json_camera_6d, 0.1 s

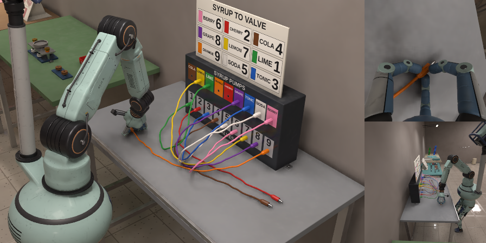R -222 32 2044, -26 46 85, 54 -66 53, 16, tips 0 -16 131, 14 8 130, -13 8 132. Base. Camera 1101, 0 -85 -52
{"arm": {"position": [-0.222, 0.032, 2.044], "rotation": [-0.799, -0.596, 0.078, 0.541, -0.656, 0.527], "gripper": 0.016, "thumb": [0.000, -0.016, 0.131], "index": [0.014, 0.008, 0.130], "middle": [-0.013, 0.008, 0.132]}, "base": [0.000, 0.000, 0.000]}

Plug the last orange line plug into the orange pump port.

{"arm": {"position": [-0.222, 0.028, 2.041], "rotation": [-0.776, -0.631, 0.000, 0.549, -0.676, 0.491], "gripper": 0.000, "thumb": [0.000, -0.015, 0.131], "index": [0.012, 0.007, 0.130], "middle": [-0.010, 0.005, 0.129]}, "base": [0.000, 0.000, 0.000]}
